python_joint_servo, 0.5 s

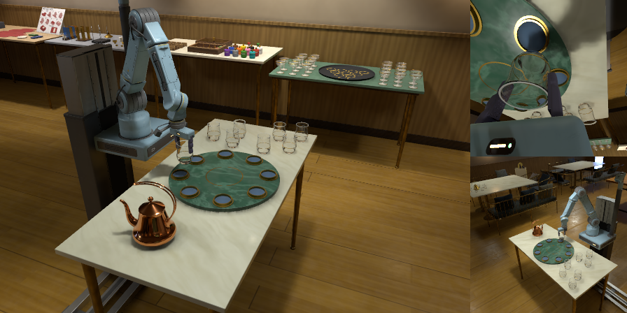R joints 24 22 0 133 -7 29 -106, 389 -146 137, 0 0 -100, -97 26 0, 62. Torso joints 484. Base. Camera 1139 -1338 827, -34 81 -47, 92 39 0
arm.servo_j([0.422, 0.388, 0.004, 2.323, -0.124, 0.498, -1.853])
arm.gripper.move(0.062)
torso.move(0.484)
base.move(0.000, 0.000, 0.000)

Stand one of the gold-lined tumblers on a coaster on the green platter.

arm.servo_j([0.498, 0.423, -0.018, 2.290, -0.103, 0.491, -1.965])
arm.gripper.move(0.052)
